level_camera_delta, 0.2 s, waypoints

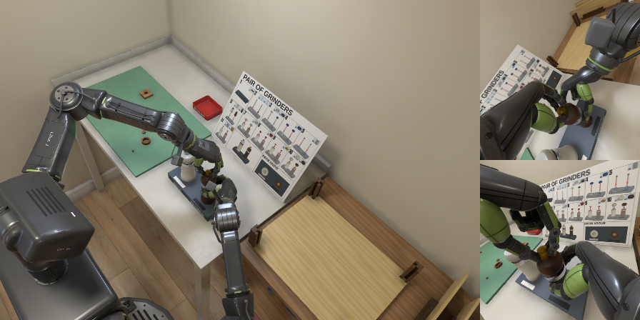R -26 1003 695, -60 61 51, 65 0 76, 41, tips 15 17 124, 24 73 125, 6 73 124, -10 43 56, -22 42 51. L -34 932 700, 0 100 1, -100 0 -9, 12, tips 16 -34 124, 24 -61 125, 6 -60 125, -9 -40 58, -21 -40 52. Base. Camera 1113, 6 78 63, 100 -7 0

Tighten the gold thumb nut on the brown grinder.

R500500500500500500485t501532491i498486497m500485495r500499500l501499501 L502501501499543501489t499487496i499507498m500506497r500499499l500499499 B500500500
